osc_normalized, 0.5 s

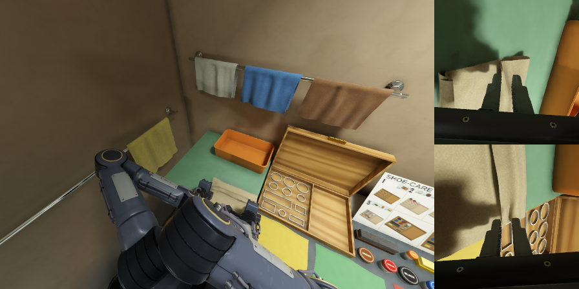R 360 -63 42, 72 -13 -68, 67 -13 73, 14. L 397 153 45, 68 -12 -72, 71 -13 70, 14. Base. Head 15 45. Camera 50 23 736, 68 18 -71, 26 -97 0

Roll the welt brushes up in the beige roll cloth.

[-0.202, 0.082, 0.063, 0.104, 0.508, -0.030, 0.64, -0.145, 0.029, 0.065, 0.091, 0.475, -0.024, 0.58, 0.000, 0.000, 0.000, 0.000, 0.000]
